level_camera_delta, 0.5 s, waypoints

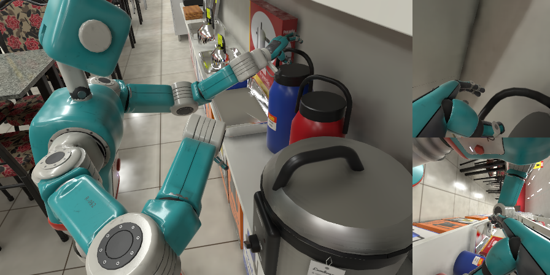R -20 373 451, 40 87 30, -58 -1 81, 63, tips 10 -25 70, 13 87 70, 3 88 71, -8 88 68, -21 83 54. L 219 261 741, 76 47 45, -40 88 -25, 48, tips 10 -2 82, 16 -59 83, 4 -61 82, -7 -26 42, -15 -26 38. Camera 599, -5 58 81, 100 8 0

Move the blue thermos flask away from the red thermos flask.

R500500500t500500500m500500500l500500500 L422477489500500500499t500499500i500500500m500501500r500500501l500500500
